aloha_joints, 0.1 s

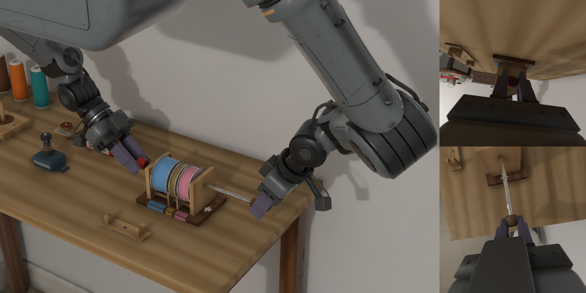R joints 14 36 -53 85 -48 -20 8, 331 -110 63, 1 50 -87, 100 0 0, 23. L joints 25 47 -75 72 -34 25 6, 329 200 59, 0 -77 -64, 100 0 1, 23. Torso joints 678. Base. Camera -690 -705 909, 71 48 -51, 55 -83 -2
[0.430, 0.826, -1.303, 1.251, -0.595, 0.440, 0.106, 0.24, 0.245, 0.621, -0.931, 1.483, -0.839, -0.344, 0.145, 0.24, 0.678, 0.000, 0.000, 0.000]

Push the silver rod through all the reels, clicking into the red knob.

[0.430, 0.826, -1.303, 1.250, -0.595, 0.441, 0.106, 0.00, 0.255, 0.566, -0.948, 1.473, -0.828, -0.387, 0.157, 0.00, 0.678, 0.000, 0.000, 0.000]
